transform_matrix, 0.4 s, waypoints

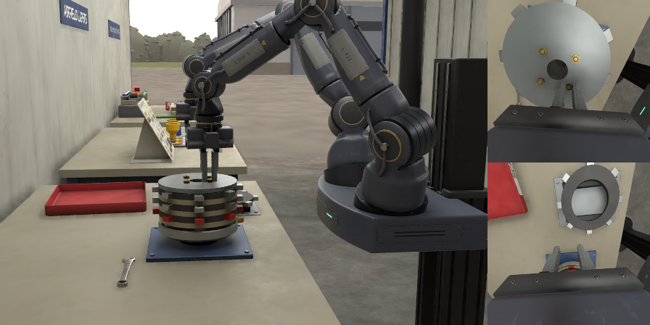R 488 -297 1038, 0 0 -100, -100 0 0, 33. L 462 -16 1001, 0 0 -100, -99 -13 0, 12. Base. Camera 520 1378 1289, -10 -98 -18, -99 10 0
right matrix: 0.000 -1.000 -0.001 0.488 -1.000 0.000 0.005 -0.297 -0.005 0.001 -1.000 1.038; gripper: 0.033
left matrix: 0.130 -0.992 -0.001 0.462 -0.992 -0.130 0.001 -0.016 -0.001 0.001 -1.000 1.001; gripper: 0.012
base: 0.000 0.000 0.000

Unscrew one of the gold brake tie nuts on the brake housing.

right matrix: -0.002 -1.000 -0.002 0.488 -1.000 0.002 0.005 -0.297 -0.005 0.002 -1.000 1.038
left matrix: 0.498 -0.867 -0.002 0.462 -0.867 -0.498 0.001 -0.017 -0.002 0.002 -1.000 1.001; gripper: 0.027
